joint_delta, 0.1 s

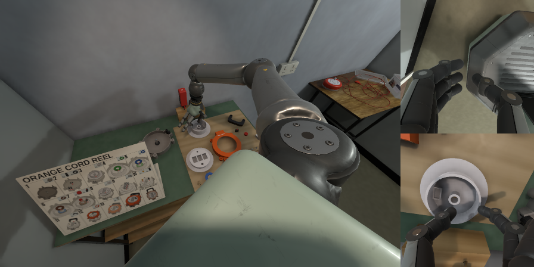R joints 76 58 -95 70 -71 2 20, 548 -467 880, 1 6 -100, 14 99 6, 33, tips 0 -26 145, 23 103 129, 0 25 146, -23 99 132. L joints 19 25 -128 49 0 -18 -146, 120 283 436, 1 -1 -100, 1 -100 1, 13, tips 0 17 145, 23 -15 147, 0 -15 147, -23 -15 147. Torso joints 817. Base. Head -46 52. Camera 106 -56 1537, 43 -44 -79, -72 -70 0

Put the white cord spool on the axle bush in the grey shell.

R484514504485513504512499t500501499i500499500m500500501r500504496 L500500500500499500500501t500500500i500499500m500499500r500499500 B500500500
